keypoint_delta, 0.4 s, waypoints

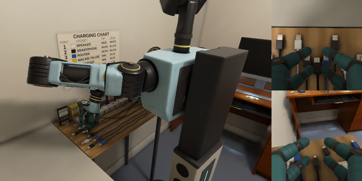R 78 525 1035, 73 41 55, 60 0 -80, 23, tips 19 -19 131, 19 20 131, -19 20 131, -19 -20 131. L -224 527 686, -28 90 -32, -75 0 66, 17, tips 19 17 131, 19 -16 131, -19 -12 130, -19 15 131. Base. Camera 579, 2 42 91, 100 -5 0

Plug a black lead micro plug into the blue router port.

R510512491484499512479499534t500505500i500495500m500496500r500505500 L500500500496500503503500497t500499500i500500500m500512494r500487495 B500500500
